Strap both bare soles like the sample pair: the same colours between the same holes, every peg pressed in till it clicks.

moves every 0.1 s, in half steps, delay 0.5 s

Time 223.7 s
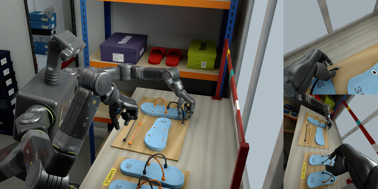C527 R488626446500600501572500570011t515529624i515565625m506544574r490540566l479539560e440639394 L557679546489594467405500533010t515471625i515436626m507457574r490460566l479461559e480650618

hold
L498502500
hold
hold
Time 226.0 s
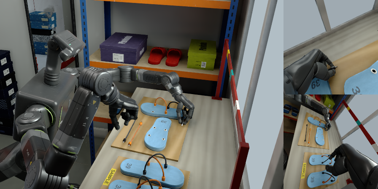C527 R488626446500600501572500570011t515529624i515565625m506544574r490540566l479539560e440639394 L557684544488594467406500533003t515468624i516445625m507456570r490460562l479460556e480653618

L480456501517504494500t501493498i501506498m500499498r500499499l500499499
L471452502525504491500t501494499i501505499m500499500r500498500l500499500
L465450504532506488500m500500502r500499501l501500501
L461452505536506486500i501507498
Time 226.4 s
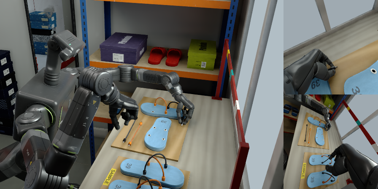C527 R488626446500600501572500570011t515529624i515565625m506544574r490540566l479539560e440638394 L557683544488594467406499533002t514468624i516445625m507456566r490460558l479460553e480652618

L459458507536506486500t501493498i501509497
L453460506538508487500t501491497i501510496m500500499r499500499
L451470508536508486500t502490497i502510496m500499498r499499499l500500499e496456498
L446478511536508484500t502489497i502511496l500499499
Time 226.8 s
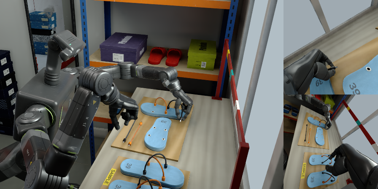C527 R488626446500600501572499570011t515529624i515565625m506544574r490540566l479539560e440638394 L553676544491597478406499535003t514467624i516444626m507455564r490458557l478459552e480646618

L443486517536506484500t502488497m500500498r500499499
L443492519536506484500
L447498521536508486500l500500499
L448502526534508486500
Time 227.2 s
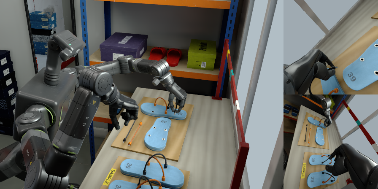C527 R488626446500600501572500570011t515529624i515565625m506544574r490540566l479539560e440638394 L545668546500600504408499539003t514467624i516444626m507456565r490458558l479459552e480638618

L450506530534508484500
L452512532535506482500
L456518531534506484500
L462526529530506486500e496492503
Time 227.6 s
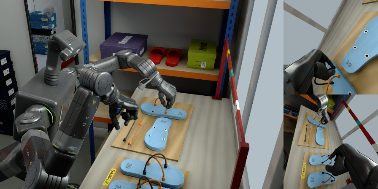C527 R488626446500600501572499570011t515529624i515565625m506544574r490540566l479539560e440638394 L535665550512595530410498543002t515467624i516444626m507455563r490457557l478458551e478631619

L471530523524506487500e500502500
L480530516517504492500e504510497
Re496496499 L487526510512502498500t501491497i501510496r500500499e506512497
L493516505t501495499i501507498e502504496
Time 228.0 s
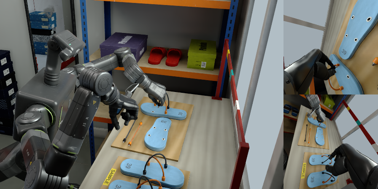C527 R488626446500600501572499570011t515529624i515565625m506544574r490540566l479539560e440638394 L525666556525582551412498548002t515467624i516444626m507455563r490457556l478458551e476628621

L496508501i501506498m500500502r500500501l501501502
Lm500500503r500501502
Lr500501503l501501502
Lm500500502
